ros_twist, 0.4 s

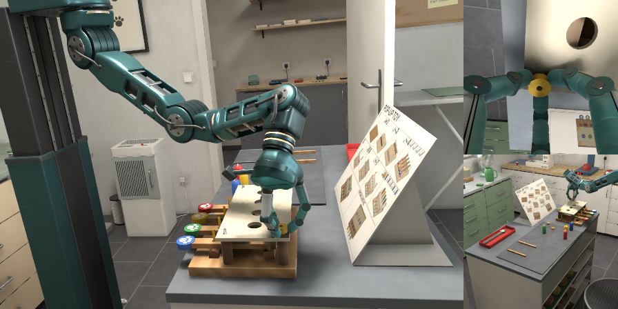R 557 -273 109, 1 0 -100, 41 91 1, 20, tips 0 -19 151, 15 9 151, -16 9 151. Base. Camera 612 -959 466, -19 94 -28, 98 17 -10

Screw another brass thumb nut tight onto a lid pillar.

twist: {linear: {x: 0.001, y: 0.000, z: -0.001}, angular: {x: 0.01, y: 0.01, z: -1.05}}
gripper: {position: 0.006}
thumb: {thumb_x: 0.000, thumb_y: -0.013, thumb_z: 0.005}
index: {index_x: 0.020, index_y: 0.012, index_z: 0.012}
middle: {middle_x: -0.017, middle_y: 0.011, middle_z: 0.008}
cmd_vel: {linear: {x: 0.000, y: 0.000}, angular: {z: 0.000}}
